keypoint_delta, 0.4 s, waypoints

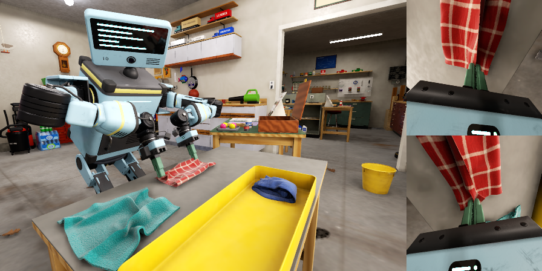R -166 271 696, 34 91 -25, 73 -42 -53, 2. L -48 271 902, 35 90 -26, -73 43 53, 2. Base. Camera 302, 0 18 98, 100 2 0

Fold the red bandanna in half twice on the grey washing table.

R523479479493502503487507508 L516479484492502503486507508 B500500500
